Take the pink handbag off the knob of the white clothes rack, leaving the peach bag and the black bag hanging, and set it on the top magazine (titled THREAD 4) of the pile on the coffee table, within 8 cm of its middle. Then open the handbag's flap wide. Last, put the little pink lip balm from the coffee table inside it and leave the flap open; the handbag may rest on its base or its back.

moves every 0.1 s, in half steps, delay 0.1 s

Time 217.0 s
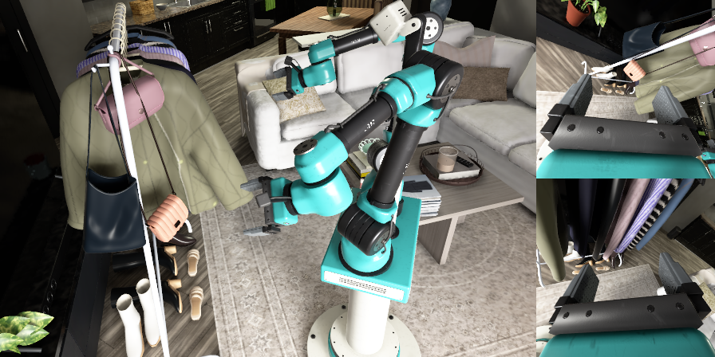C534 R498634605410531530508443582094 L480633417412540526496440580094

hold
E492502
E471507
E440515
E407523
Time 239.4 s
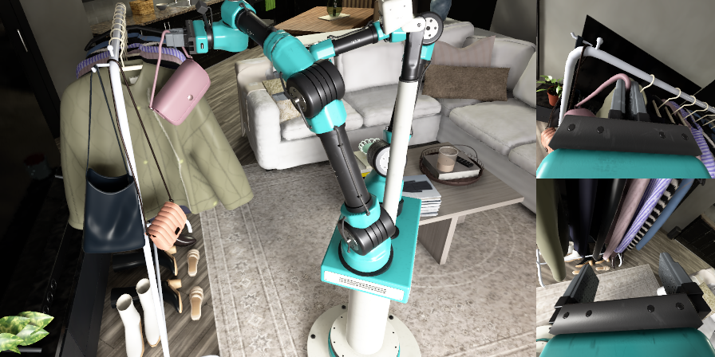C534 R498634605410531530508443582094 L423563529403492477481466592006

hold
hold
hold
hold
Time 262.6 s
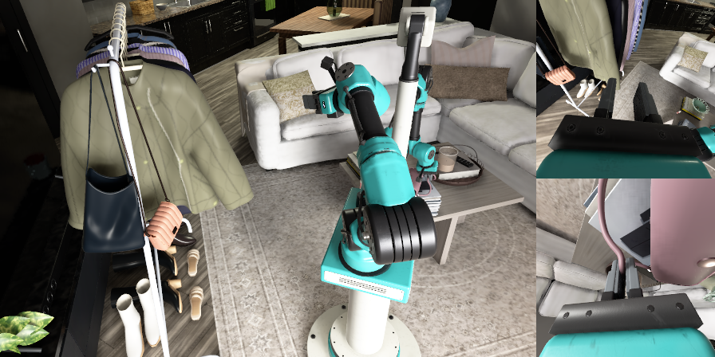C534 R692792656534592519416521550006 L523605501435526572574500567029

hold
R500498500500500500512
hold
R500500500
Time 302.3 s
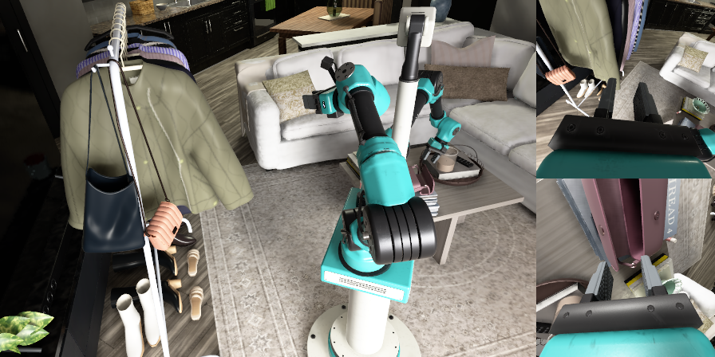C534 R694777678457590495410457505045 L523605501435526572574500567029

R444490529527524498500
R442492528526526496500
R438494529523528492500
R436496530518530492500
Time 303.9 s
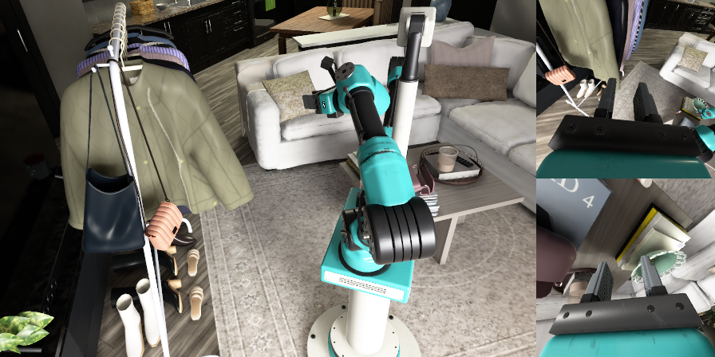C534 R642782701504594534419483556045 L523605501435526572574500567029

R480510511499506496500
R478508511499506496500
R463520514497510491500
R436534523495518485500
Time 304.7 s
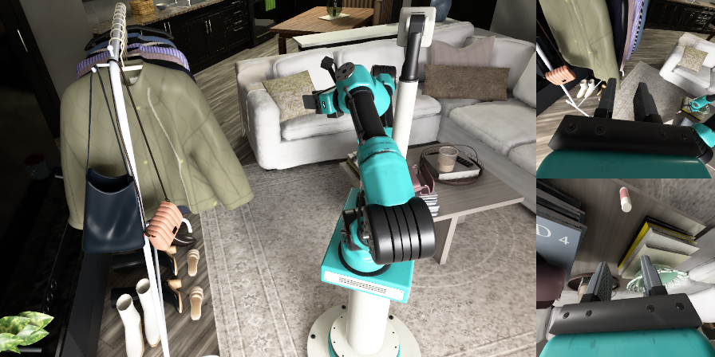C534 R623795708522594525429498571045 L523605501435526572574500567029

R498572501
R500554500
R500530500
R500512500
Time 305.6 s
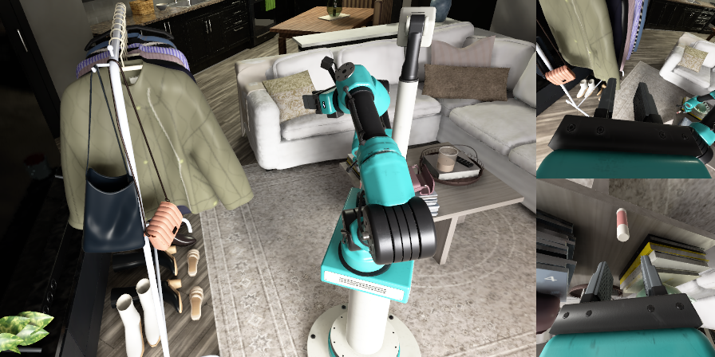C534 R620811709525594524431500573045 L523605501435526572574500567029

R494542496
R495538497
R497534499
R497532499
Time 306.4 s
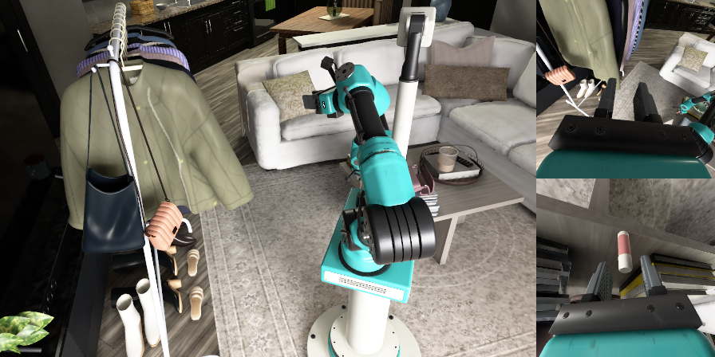C534 R619826708525594523431500573045 L523605501435526572574500567029

hold
hold
R500500500500500500495
hold
R500500500500500500495
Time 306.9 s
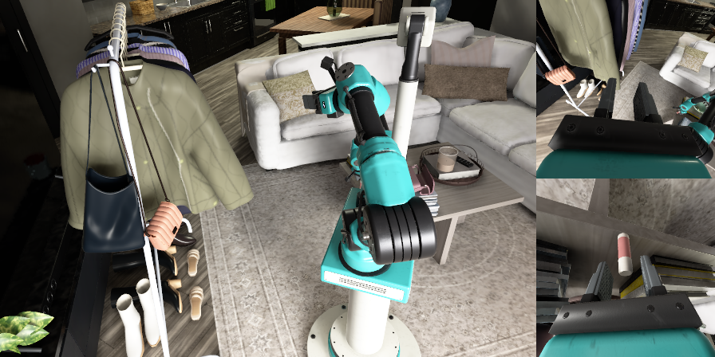C534 R619826708525594524431500573041 L523605501435526572574500567029

hold
R500500500500500500495
hold
R500500500500500500495
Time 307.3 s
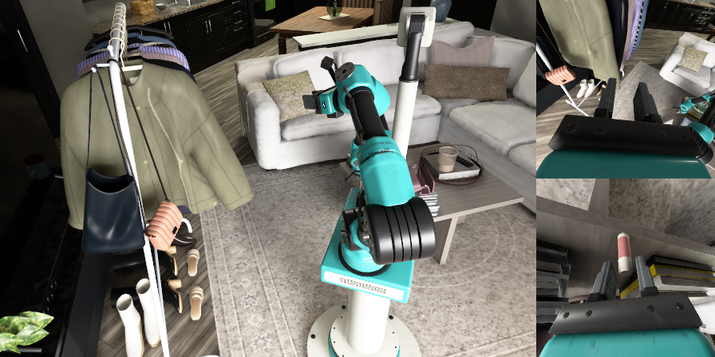C534 R619826708525594524431500573031 L523605501435526572574500567029

hold
R500500500500500500495
hold
R500500500500500500495
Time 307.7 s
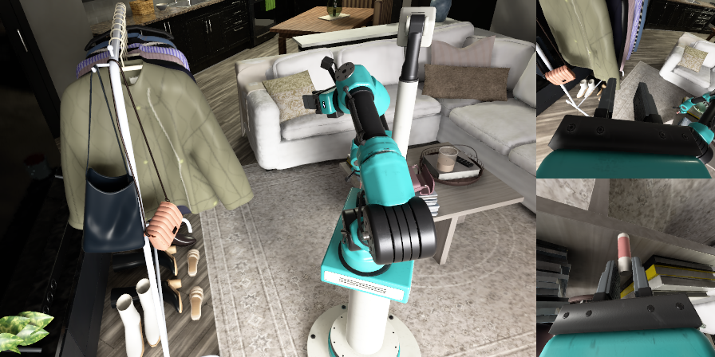C534 R619826708525594524431500573021 L523605501435526572574500567029

hold
R500500500500500500495
hold
R500500500500500500495
R500500500500500500504
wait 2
R500474500
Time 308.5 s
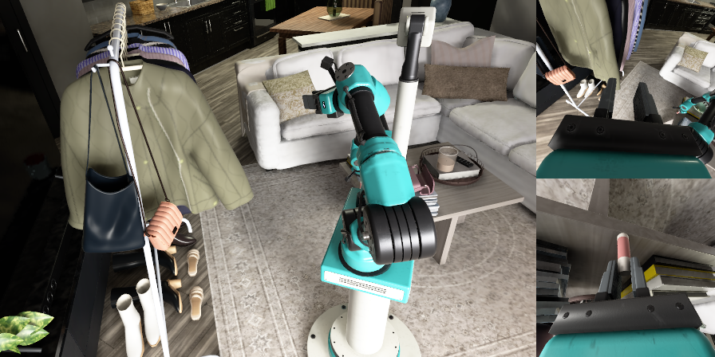C534 R619826708525594523431500573018 L523605501435526572574500567029

R500444500
R500420500
R506410498501502502500
R524406496504504507500
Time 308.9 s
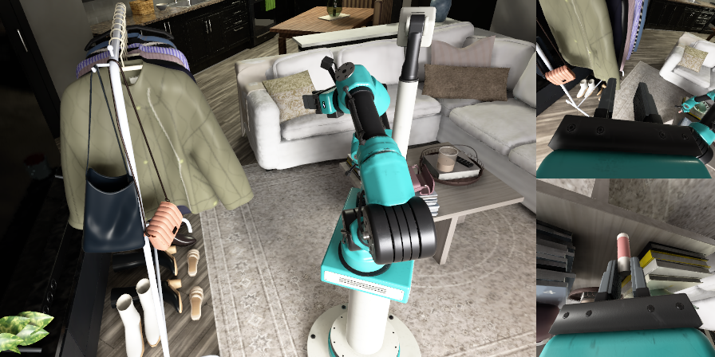C534 R619813708525594524431500573018 L523605501435526572574500567029

R544412494508508512500
R558420491511514515500
R567422486513516519500
R570428481511516522500
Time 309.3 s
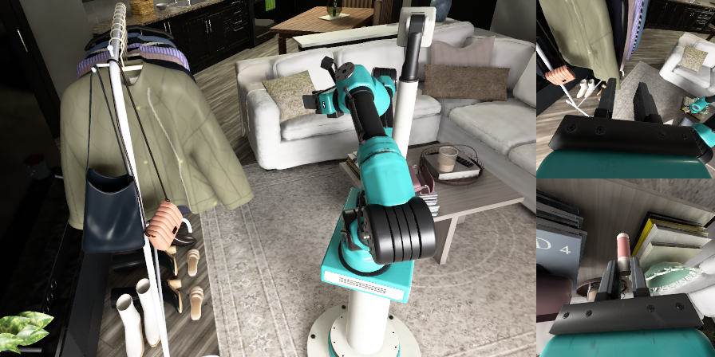C534 R629795707518594529438488577018 L523605501435526572574500567029

R571430479509518522500
R572436476508520523500
R577440472510522524500
R581448471511524526500
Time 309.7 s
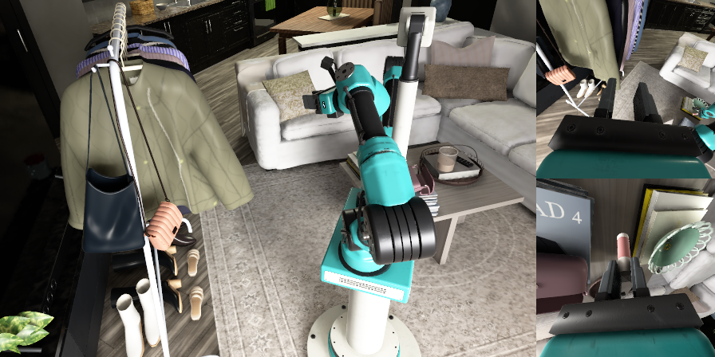C534 R645779702506594534453472584018 L523605501435526572574500567029

R584454468509524527500
R584466462504520526500
R586478455498520526500
R586492448492518526500
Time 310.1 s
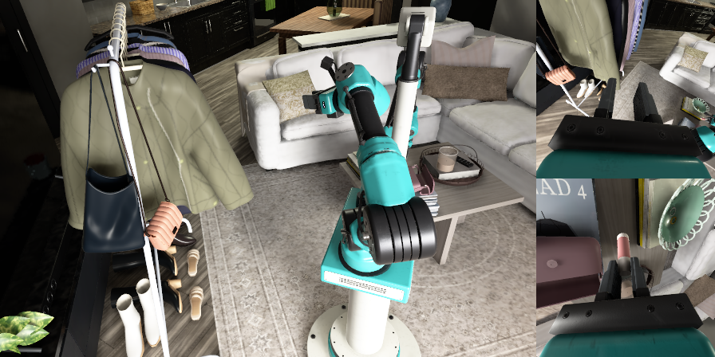C534 R663770694493592539474461588018 L523605501435526572574500567029

R579500444485516524500
R573508442478516522500
R569512441472514518500
R564516445469514514500
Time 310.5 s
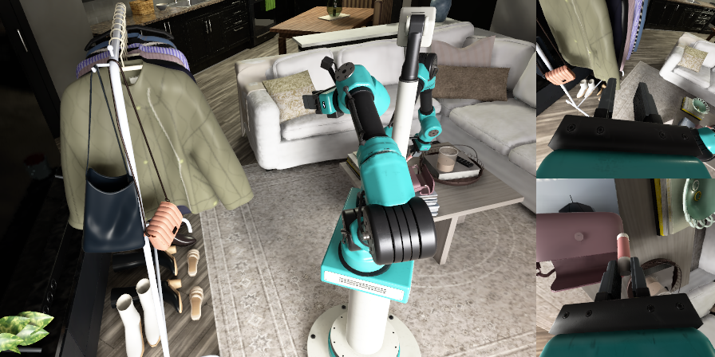C534 R680771682481594528492470595018 L523605501435526572574500567029

R558516447470514510500
R553518451471512508500
R544516460474508504500
R532514470480506502500
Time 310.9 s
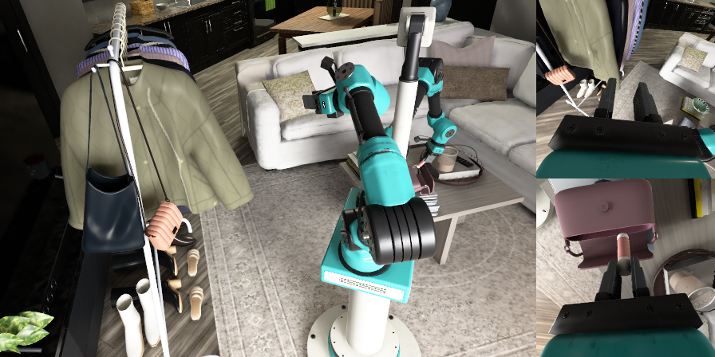C534 R692774670475596509503491600018 L523605501435526572574500567029

R521506480487506500500
R510504491494504500500
R503502497
hold
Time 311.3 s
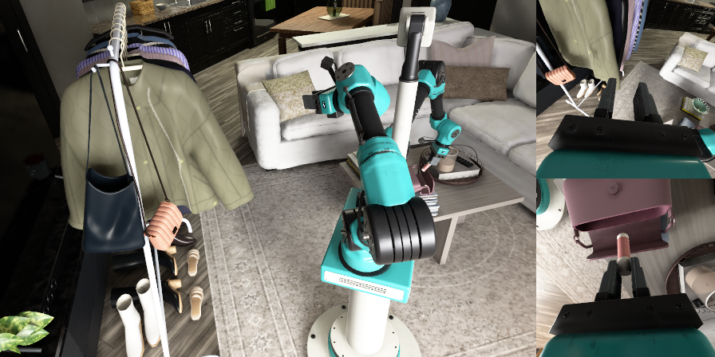C534 R696776667474597502506500600018 L523605501435526572574500567029

hold
R486518503
R473536502
R469544502
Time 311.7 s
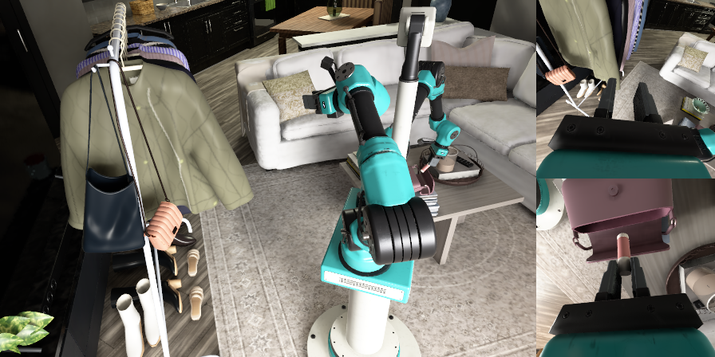C534 R694778667474597502506500600018 L523605501435526572574500567029

R471542501501500502500
R475542502501500508500
R478538503500500513500
R477536501501500516500
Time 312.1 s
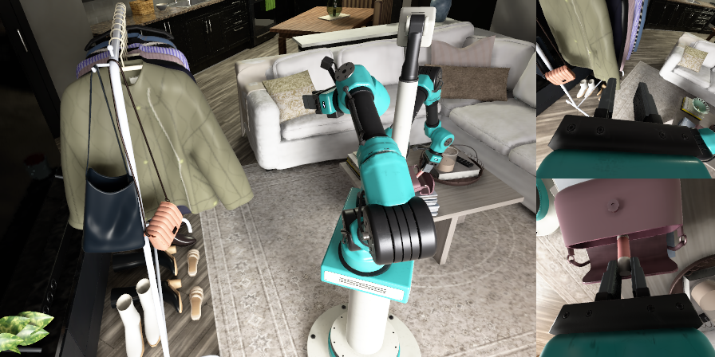C534 R689787667471596502506500600018 L523605501435526572574500567029

R475534502502500520500
R477530501501500521500
R479526501501500521500
R484520501501500516500
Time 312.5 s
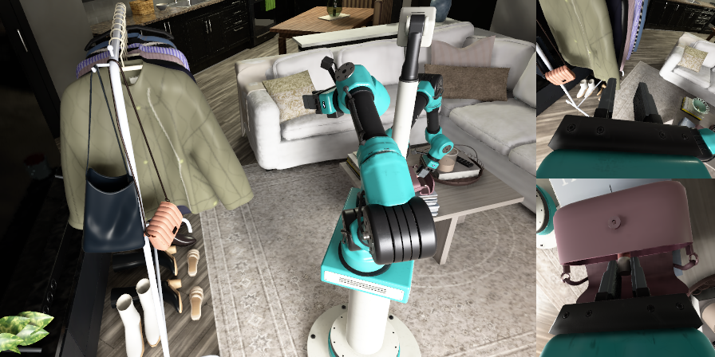C534 R683794667457590502506500600018 L523605501435526572574500567029

R487516500502500512500
R494508500501500508500
hold
hold
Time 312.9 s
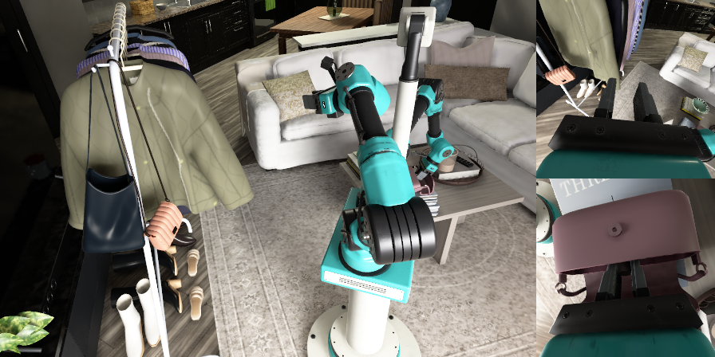C534 R681797667450586503506500600018 L523605501435526572574500567029

hold
R498500501500500500516
hold
R500500500
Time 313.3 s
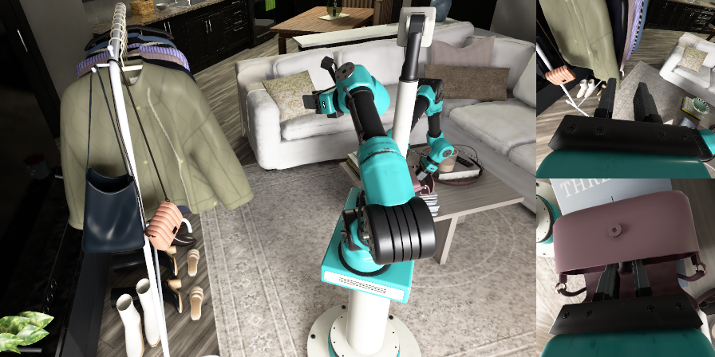C534 R681797668450586503506500600028 L523605501435526572574500567029

hold
hold
hold
R506490498
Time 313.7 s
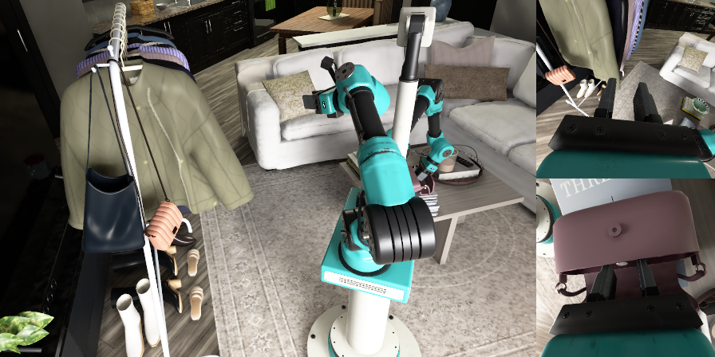C534 R681797667450586503506500600034 L523605501435526572574500567029

R515474499
R523460499
R525458498
R527452498
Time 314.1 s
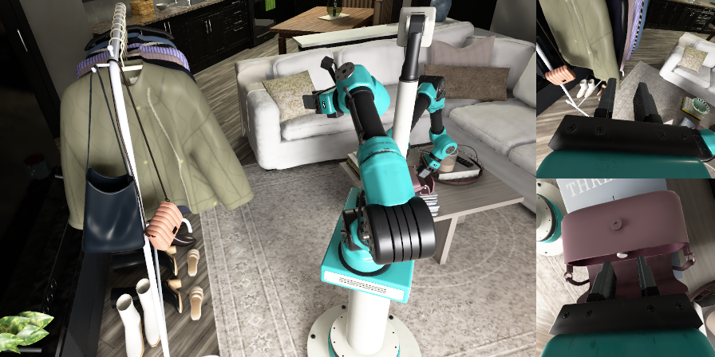C534 R685791667450586503506500600034 L523605501435526572574500567029

R531446498
R533442498
R534442499
R529452499
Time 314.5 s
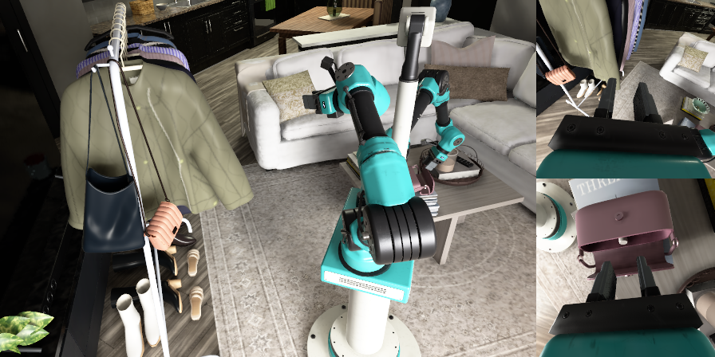C534 R691779667450586503506500600034 L523605501435526572574500567029

R523464499
R513478500
hold
hold
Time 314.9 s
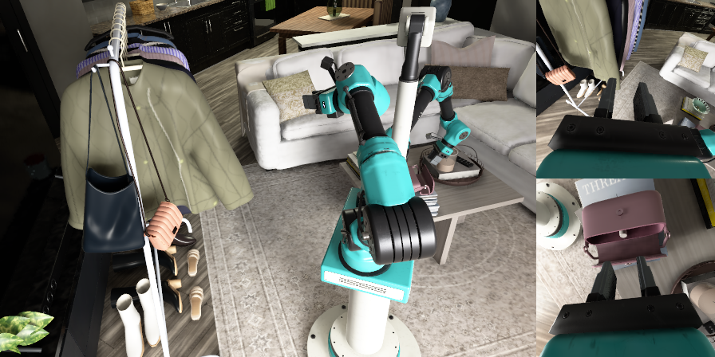C534 R695772667450586503506500600034 L523605501435526572574500567029

R500500500
hold
R500502500499504498490
R496504501497512499500
R494504502496522499500
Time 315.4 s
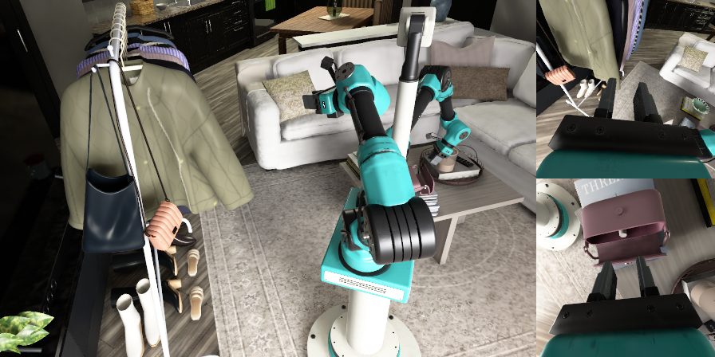C534 R695772667450587504508500600028 L523605501435526572574500567029

R494506500496528499500
R494506500493532498500
R492506501493536498500
R492506503493536498500
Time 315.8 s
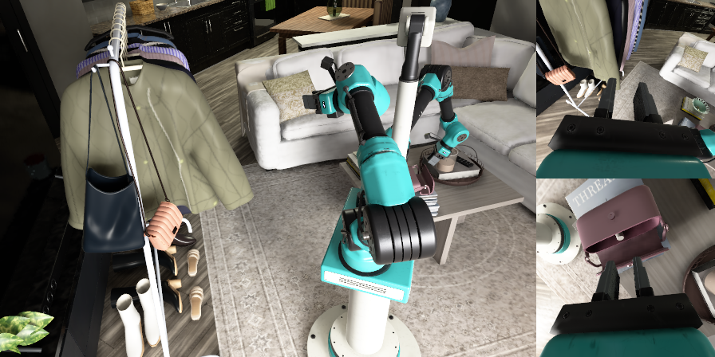C534 R694774667453588511530505595024 L523605501435526572574500567029

R492508501493536498500
R492508503493536498500
R494506500493536498500
R494506500493534498500
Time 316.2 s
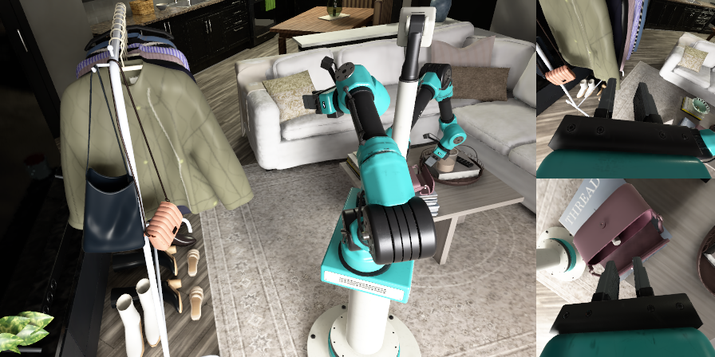C534 R692775667458589518555509583024 L523605501435526572574500567029

R492508501494534500500
R492508503494536500500
R494508500493536498500
R494506500495534497500
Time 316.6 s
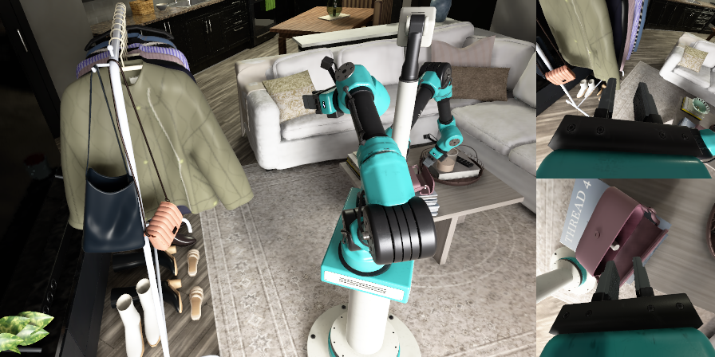C534 R690777667464590524575512565024 L523605501435526572574500567029

R494506500495534497500
R494508500493536498500
R494508500493534498500
R492506501493534498500
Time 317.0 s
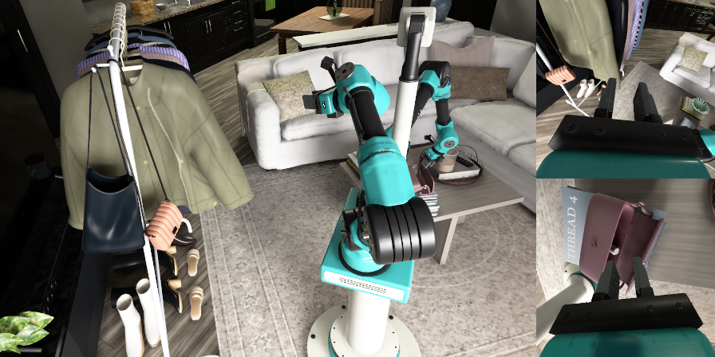C534 R689779667473592528590513542024 L523605501435526572574500567029

R492506501493536498500
R494508500493536498500
R494508500493534498500
R494510500494532500500
